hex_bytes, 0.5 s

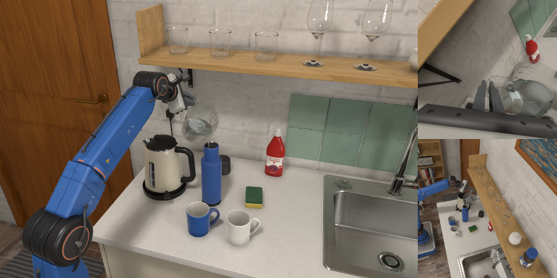R -63 492 1149, 43 52 74, 28 70 -66, 10. Camera 1751, -1 50 87, 100 1 0

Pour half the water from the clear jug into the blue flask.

8E97F476F9B480498DFFF
